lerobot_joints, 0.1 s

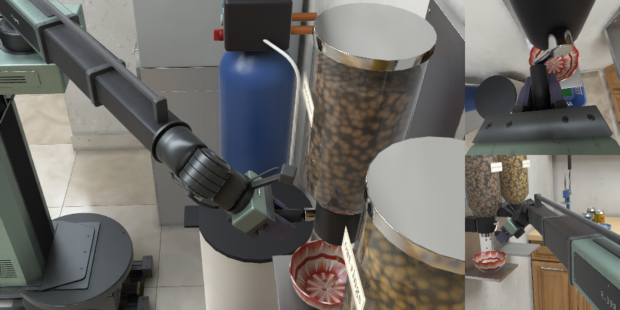R joints 55 209 209 41 -65 -64, 652 -670 1113, 73 0 -68, 0 -100 0, 24. Torso joints 768. Base. Camera 535 -1331 1836, 3 76 -65, 100 -4 0
{"j1.pos": 55.1, "j2.pos": 208.7, "j3.pos": 208.8, "j4.pos": 41.4, "j5.pos": -65.4, "j6.pos": -64.5, "grip.pos": 25, "t1.pos": 767.9, "forward.pos": 0.0, "left.pos": 0.0, "turn_left.pos": 0.0}

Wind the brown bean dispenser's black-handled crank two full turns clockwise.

{"j1.pos": 55.5, "j2.pos": 197.4, "j3.pos": 197.5, "j4.pos": 50.3, "j5.pos": -62.2, "j6.pos": -69.1, "grip.pos": 20, "t1.pos": 768.1, "forward.pos": -0.1, "left.pos": 0.0, "turn_left.pos": 0.0}
